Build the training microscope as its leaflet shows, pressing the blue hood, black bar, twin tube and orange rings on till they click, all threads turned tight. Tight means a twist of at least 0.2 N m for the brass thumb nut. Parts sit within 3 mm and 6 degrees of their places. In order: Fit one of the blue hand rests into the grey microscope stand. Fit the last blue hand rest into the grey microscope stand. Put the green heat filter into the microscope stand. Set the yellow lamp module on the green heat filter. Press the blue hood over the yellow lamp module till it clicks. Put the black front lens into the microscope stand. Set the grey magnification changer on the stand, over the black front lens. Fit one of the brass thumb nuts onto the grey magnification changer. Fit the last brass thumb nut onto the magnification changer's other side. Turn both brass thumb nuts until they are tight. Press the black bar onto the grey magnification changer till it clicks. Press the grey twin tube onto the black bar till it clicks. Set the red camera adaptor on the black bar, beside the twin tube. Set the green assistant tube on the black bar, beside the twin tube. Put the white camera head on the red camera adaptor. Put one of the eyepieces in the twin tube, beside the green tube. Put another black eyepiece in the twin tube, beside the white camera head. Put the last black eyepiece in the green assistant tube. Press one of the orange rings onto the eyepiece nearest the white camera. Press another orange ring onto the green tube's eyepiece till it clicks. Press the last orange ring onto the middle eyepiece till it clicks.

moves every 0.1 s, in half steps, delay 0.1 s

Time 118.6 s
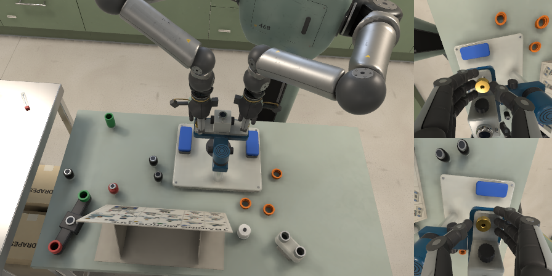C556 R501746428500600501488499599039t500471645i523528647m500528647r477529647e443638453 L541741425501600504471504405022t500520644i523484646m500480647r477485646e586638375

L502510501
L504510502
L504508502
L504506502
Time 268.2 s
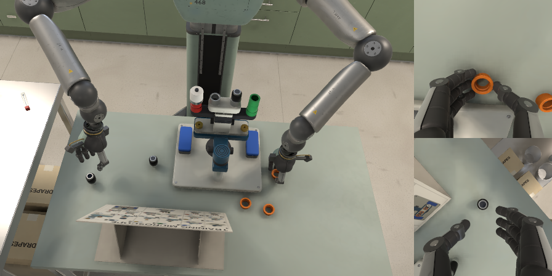C556 R412764399484597481424500565048t500467645i523532646m500532647r477532646e383659463 L575786401498600500496500400036t500526645i523479646m500473647r477479646e620665436

R499494502507500495500
R498494499507500495500
R500494500507500495500
R500494500505500494500
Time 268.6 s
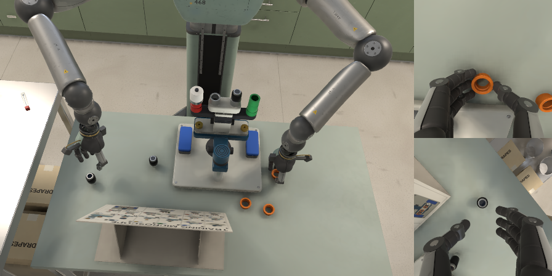C556 R411763398488598487424499565048t500467645i523532646m500532647r477532646e384658462 L575786401498600500496500400036t500526645i523479646m500473647r477479646e620665436

R500494500505500494500
R499496502507500495500
R500496500507500495500
R498494499505500494500
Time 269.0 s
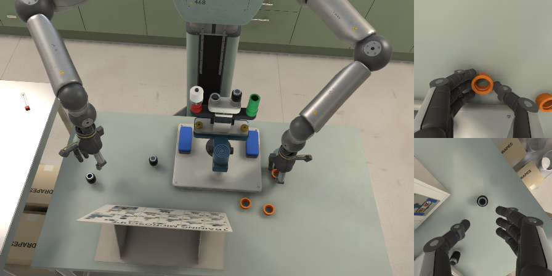C556 R411763398493599492424500565048t500467645i523532646m500532647r477532646e384658462 L575786401498600500496500400036t500526645i523479646m500473647r477479646e620665436

R497494501505500494500e507490490
R499494502507500495500
R500494500506500496500
R500496500506500496500
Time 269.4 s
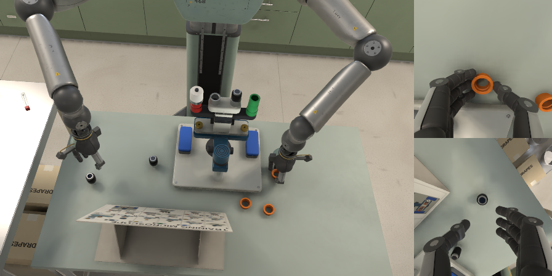C556 R411762398497600497424500565048t500467645i523532646m500532647r477532646e385657460 L575786401498600500496500400036t500526645i523479646m500473647r477479646e620664435

R500494500505500494500
hold
hold
hold
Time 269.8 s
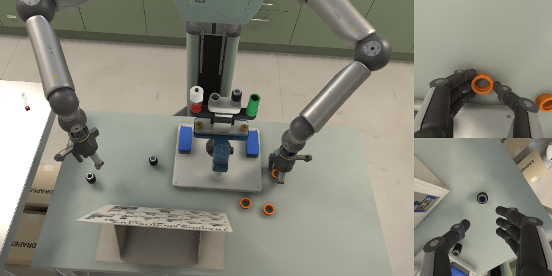C556 R411761398500600500424500565048t500467645i523532646m500532647r477532646e386656460 L575786401498600500496500400036t500526645i523479646m500473647r477479646e620664435

R497500496500508500500t500499500i500501500m500501500r500501500
R493504492500518500500
R492508489500524500500
R491510487500528500500
